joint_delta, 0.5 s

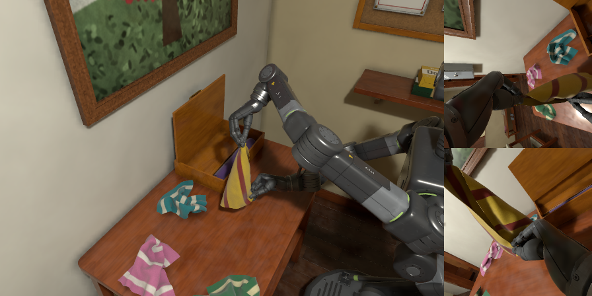R joints 49 14 -70 102 -18 -50 147, 522 141 141, 37 91 -21, 93 -38 0, 0, tips 15 42 125, 24 49 125, 3 48 126, -12 47 121, -28 49 109. L joints 120 4 -102 56 72 -115 52, 565 141 355, -32 49 -81, -88 -47 7, 0, tips 15 -46 125, 20 -56 127, 3 -47 126, -12 -47 122, -28 -49 109. Torso joints 262. Camera 237 894 982, 37 -69 -62, -88 -47 0

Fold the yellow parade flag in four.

R591589472587687452393500t503523490i496487495m502493497r500500500l500500500 L521548459563567529589500t502476490i500517493m501507496r500499500l500500500
